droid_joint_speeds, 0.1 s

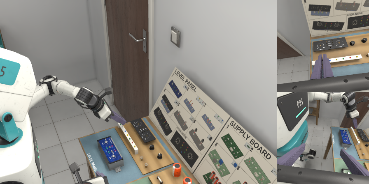R joints 31 49 5 139 -60 95 -18, 264 -126 179, -4 79 -61, 100 5 0, 128. L joints 71 54 -63 125 -130 92 67, 529 237 82, 63 6 -78, 9 -100 0, 4. Torso joints 253. Camera 242 -866 1056, 26 77 -58, 94 -33 -2

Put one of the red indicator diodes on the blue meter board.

[0.01, 0.00, -0.01, 0.00, 0.00, 0.00, 0.01, 0.00, 0.12, -0.31, 0.01, 0.30, 0.04, 0.48, 0.41, 0.95, 0.000]
